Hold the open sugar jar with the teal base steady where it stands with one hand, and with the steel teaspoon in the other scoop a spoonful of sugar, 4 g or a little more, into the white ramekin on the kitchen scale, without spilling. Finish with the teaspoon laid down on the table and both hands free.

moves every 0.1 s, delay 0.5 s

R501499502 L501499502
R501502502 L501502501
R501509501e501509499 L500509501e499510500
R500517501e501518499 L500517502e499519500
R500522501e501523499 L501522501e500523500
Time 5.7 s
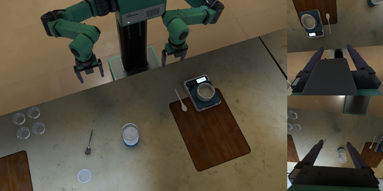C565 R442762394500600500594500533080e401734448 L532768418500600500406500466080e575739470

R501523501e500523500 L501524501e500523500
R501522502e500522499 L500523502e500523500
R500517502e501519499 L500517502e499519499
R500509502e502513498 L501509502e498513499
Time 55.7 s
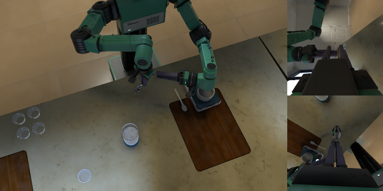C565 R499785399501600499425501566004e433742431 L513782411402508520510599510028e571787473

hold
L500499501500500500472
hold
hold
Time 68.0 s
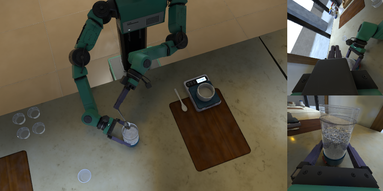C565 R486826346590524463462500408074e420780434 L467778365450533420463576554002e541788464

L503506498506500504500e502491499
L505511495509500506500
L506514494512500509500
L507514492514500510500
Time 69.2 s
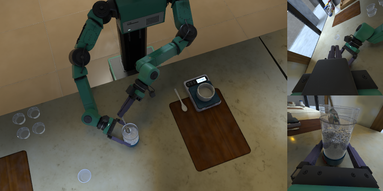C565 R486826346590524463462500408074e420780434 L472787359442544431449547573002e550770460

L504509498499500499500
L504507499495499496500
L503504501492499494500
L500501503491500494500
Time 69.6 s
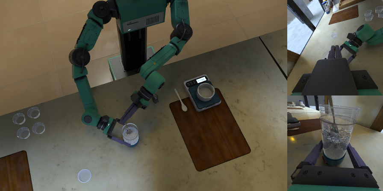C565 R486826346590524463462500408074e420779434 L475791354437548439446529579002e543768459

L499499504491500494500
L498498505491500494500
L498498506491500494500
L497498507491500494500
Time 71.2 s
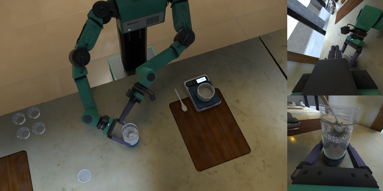C565 R486826346590524463462500408074e420780434 L472795358449536422459570559002e550781462

L496503508489501493500
L497504506488500492500e496513506
L498505505488500492500
L498505505488500492500
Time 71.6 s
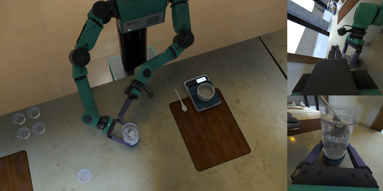C565 R486826346590524463462500408074e420780434 L470795361452529417467581548002e549786464

L499505504488500492500
L499504503488500492500
L499503503488500492500e492510507
L500502502487500492500
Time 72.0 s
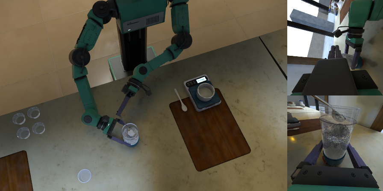C565 R486826346590524463462500408074e420780434 L468796364455521413477591534002e548792467

L501501502487500492500
L501498501487500492500
L502494500488501492500
L502493501490501493500
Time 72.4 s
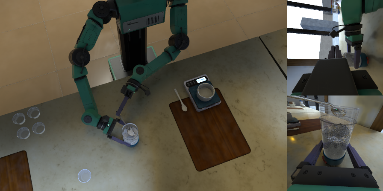C565 R486826346590524463462500408074e420780434 L467799365457510410489598517002e545798470

L502493501493501495500
L500495501496500497500
hold
L500498502
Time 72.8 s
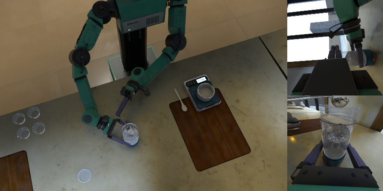C565 R486826346590524463462500408074e420780434 L467800365458498409501600498002e541802473

hold
hold
hold
L501498502
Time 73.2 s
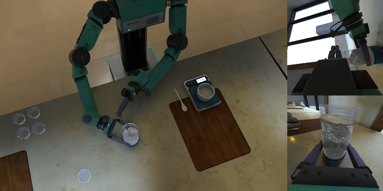C565 R486826346590524463462500408074e420780434 L468798364457492410509599487002e543800471

hold
L501498501
L501498501
hold
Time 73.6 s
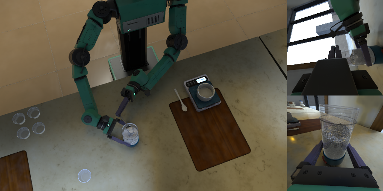C565 R486826346590524463462500408074e420780434 L468798365457492410509599487002e543800471

hold
L504498504
L508498507
L513498510
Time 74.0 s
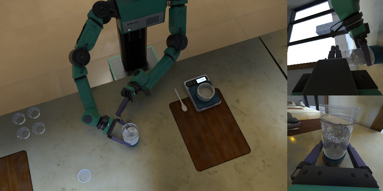C565 R486826346590524463462500408074e420780434 L468798364457492410509599487002e543800471

L518498513
L525498517e527509512
L530498521500500501500e533507515
L535498523
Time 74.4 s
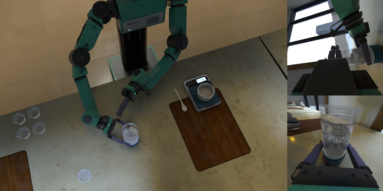C565 R486826346590524463462500408074e420780434 L469798365457492410509599487002e544800472

R501499501 L537497525
L537498525
L537500525500500501500
L537501525
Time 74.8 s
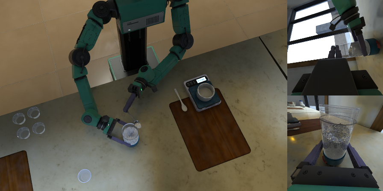C565 R486826346590524463462500408074e420780434 L478798371457493410509599487002e552804476

L537503525
L537506524
L536508524500500500500e527490530
L536510524
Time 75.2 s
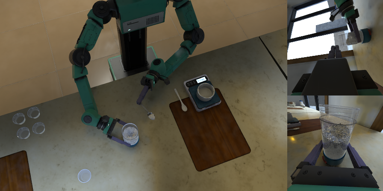C565 R486826346590524463462500408074e421780434 L494798381457493410509599488002e568806486

L536510524
L536511524
L536511524
L536511524
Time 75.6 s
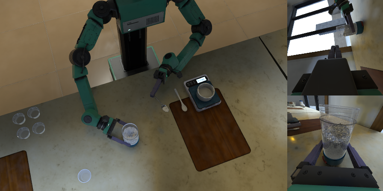C565 R486826346590524463462500408074e421780434 L510800392457493410508599488002e580807500

L536512523500501501500
L536512523
L537512524501500500500
L537512524
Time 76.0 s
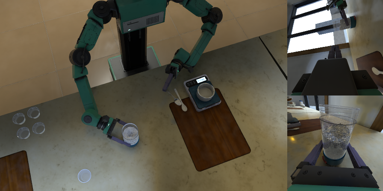C565 R486826346590524463462500408074e421780434 L526805402457493410508599488002e593796511

L536512524
L534511522
L531510521
L526509517
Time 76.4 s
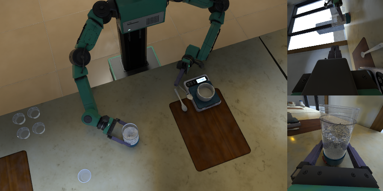C565 R486826346590524463462500408074e421780434 L541811412457493410507599489002e600783520

L521507514
L514505509
L508502506
L504501503
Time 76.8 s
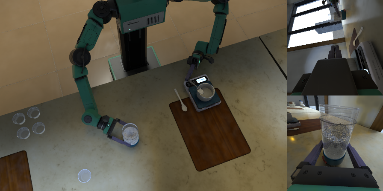C565 R486826346590524463462500408074e421780434 L556816422457494410508599490002e602775529

hold
L500499501
hold
hold
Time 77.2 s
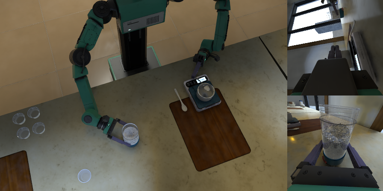C565 R486826346590524463462500408074e421780434 L564819427457494410508599490002e602773532

hold
L499500500
hold
hold
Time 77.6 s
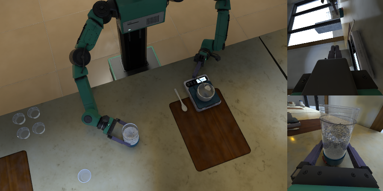C565 R486826346590524463462500408074e421780434 L565819427457494410508599490002e602772533

hold
L500499501501500502500
L500498500502500505500
L500497500503500508500
L499496500504500511500
L500495499505500514500
L500493498505499516500
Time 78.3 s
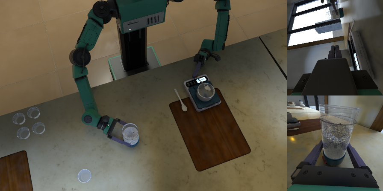C565 R486826346590524463462500408074e421780434 L565819427457494410508599490002e602772532

L500492498504498517500
L500492499503497518500
L500492499502497518500
L500492498502496518500
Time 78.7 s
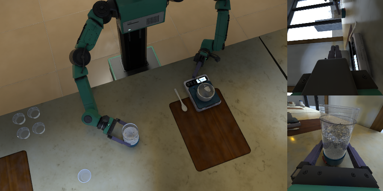C565 R486826346590524463462500408074e421780434 L565818427458493410496600495002e602772532

L500491498502496517500
L501491497502495517500
L502491497502494517500
L503490496502493516500
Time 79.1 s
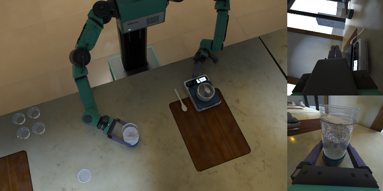C565 R486826346590524463462500408074e421780434 L565815426462489408471596501002e602773532

L504490495502491516500
L504491495503491516500
L504491495503491515500
L504491494503490515500
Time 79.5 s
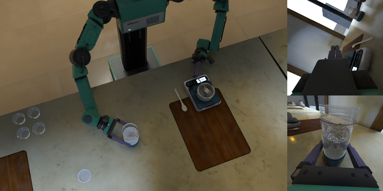C565 R486826346590524463462500408074e421780434 L565812424472484405446584501002e601774532

L504492494503490515500
L504492495503490515500
L504492496503490515500
L505492495503490515500
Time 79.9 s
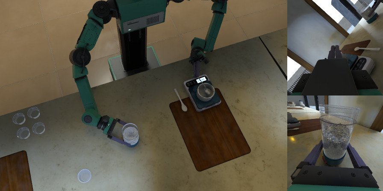C565 R486826346590524463462500408074e421780434 L567808422488483402427568497002e601775532

L505491495503490515500
L504492496503491515500
L503493496503492513500
L503494497502493511500
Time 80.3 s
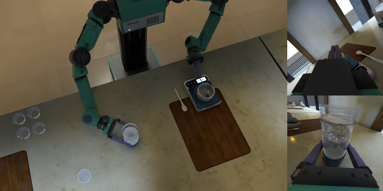C565 R486826346590524463462500408074e421780434 L568804419506487401414550488002e601778531

L502496498501494508500e500504491
L501497500501496505500
L500498501500499501500
L499498502499502497500
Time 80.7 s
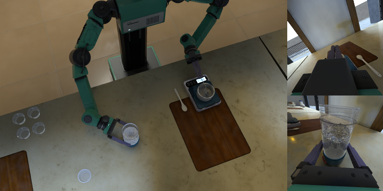C565 R486826346590524463462500408074e421780434 L570801416522496403407531478002e600781528

L498498504498505494500
L498498505498507491500
L498498506497508488500
L497497507496509486500
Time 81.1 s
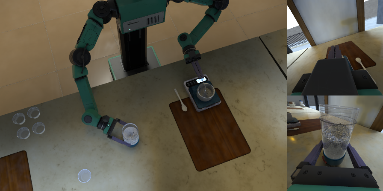C565 R486826346590524463462500408074e421780434 L571800415530502405406519470002e600783525

L496497507496510486500
L495498507496510486500
L496498507496510485500
L496498508496510485500
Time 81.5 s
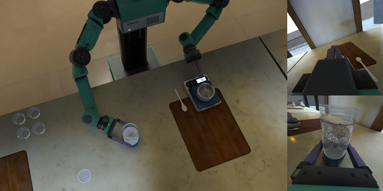C565 R486826346590524463462500408074e421780434 L571799416525498403407527476002e600780528

L496498508496510486500
L496498507497510486500
L496498506497509487500
L497499506497507490500
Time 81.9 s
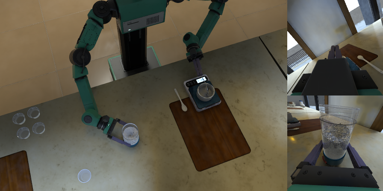C565 R486826346590524463462500408074e421780434 L569798419509488401412545486002e601775532

L498499505498505493500
L499499503499503495500
hold
hold
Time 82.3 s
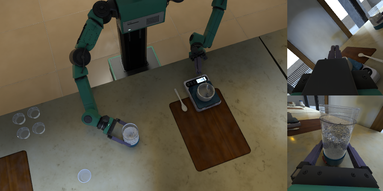C565 R486826346590524463462500408074e421780434 L567798422491482402422563496002e601771535

L494497498501501499500
L487496494
L479495489502502499500
L471493484504503498500
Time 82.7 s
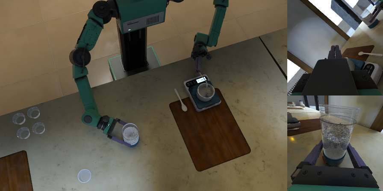C565 R486826346590524463462500408074e421780434 L566798424481481404430572500002e601768536

L463492479505504496500
L457491475506505496500
L455490474506505496500
L454489474506505496500e494525464
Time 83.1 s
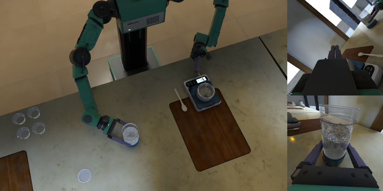C565 R486826346590524463462500408074e421780434 L564797422480482404431573501002e601769535

L454489474506505496500e491520458
L454490475506504496500e489513454
L455491475506504496500e487504450
L455492475506504496500e485495448
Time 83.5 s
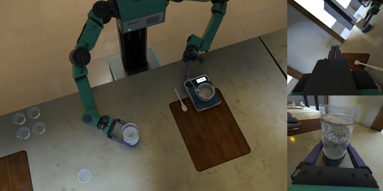C565 R486826346590524463462500408074e421780434 L549794413474490404435575510002e601777527

L454492475506505496500e482488448
L455491474507505495500
L456491474507504495500
L456491475506504496500
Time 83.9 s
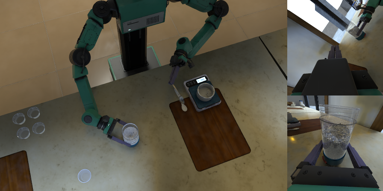C565 R486826346590524463462500408074e421780434 L529789401467500406440577521002e598785510

L455491475506504496500
L456490475506504495500e465469464
Re503498498 L457490475506504495500
L458490475506504496500
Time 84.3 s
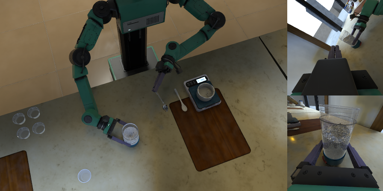C565 R486826346590524463462500408074e421780434 L508786389460510409447578533002e590781488

L462491478506504497500
L469493482505503497500
L479494487503502498500
L487495492502501499500
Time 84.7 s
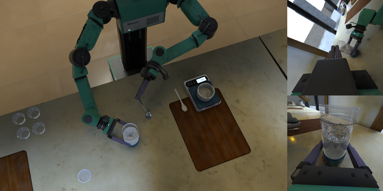C565 R486826346590524463462500408074e420780434 L488782377455521413454578543002e576771471

L495497497
hold
hold
hold
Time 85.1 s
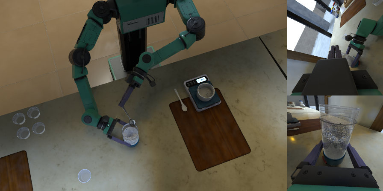C565 R486826346590524463462500408074e421779434 L471779367451531419461576552002e559760462

hold
hold
L502499501
hold
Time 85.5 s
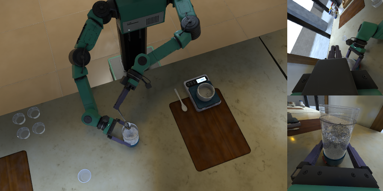C565 R486826346590524463462500408074e421779434 L467778365450533420463575554002e554757461

L501499502
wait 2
L502503499502500502500
L504507496506500504500
L506512494510500506500
L508515492512500508500
L508518491513500509500
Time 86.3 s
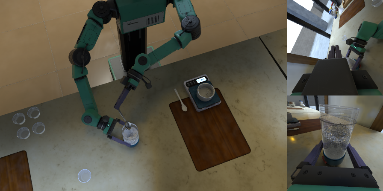C565 R486826346590524463462500408074e421779434 L468778365450533420463575554002e555757461

L508519491512500508500
L508518491510500507500
L508515492507500505500
L507511494
